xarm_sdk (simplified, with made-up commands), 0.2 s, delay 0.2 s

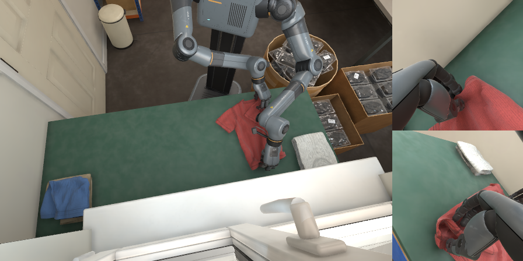R 291 285 20, 4 -5 -100, 60 80 -2, 35, tips 17 24 123, 26 75 125, 6 75 124, -15 72 121. L 623 371 30, 0 0 -100, -94 -33 0, 0, tips 16 -41 121, 24 -55 124, 6 -57 124, -13 -55 122. Base. Camera 940 134 974, -36 -11 -93, -33 94 1
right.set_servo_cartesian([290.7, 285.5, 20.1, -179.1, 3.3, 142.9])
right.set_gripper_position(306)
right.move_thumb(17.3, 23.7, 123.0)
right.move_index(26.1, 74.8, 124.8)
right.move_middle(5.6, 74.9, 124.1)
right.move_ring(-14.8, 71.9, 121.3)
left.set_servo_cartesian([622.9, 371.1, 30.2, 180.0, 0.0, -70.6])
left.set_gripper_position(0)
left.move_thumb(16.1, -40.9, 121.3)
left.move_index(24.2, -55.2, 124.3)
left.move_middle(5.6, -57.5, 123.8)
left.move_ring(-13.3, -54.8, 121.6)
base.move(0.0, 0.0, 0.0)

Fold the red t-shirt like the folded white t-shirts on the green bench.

right.set_servo_cartesian([289.6, 283.8, 25.5, -178.3, 3.4, 143.1])
right.set_gripper_position(0)
right.move_thumb(18.2, 41.9, 118.9)
right.move_index(24.6, 58.9, 122.2)
right.move_middle(5.6, 64.0, 122.7)
right.move_ring(-13.6, 63.6, 121.3)
left.set_servo_cartesian([631.1, 373.9, 27.6, 179.9, 0.0, -70.5])
left.set_gripper_position(338)
left.move_thumb(17.0, -19.5, 123.5)
left.move_index(26.3, -74.4, 124.9)
left.move_middle(5.6, -73.8, 124.4)
left.move_ring(-15.3, -73.1, 120.8)
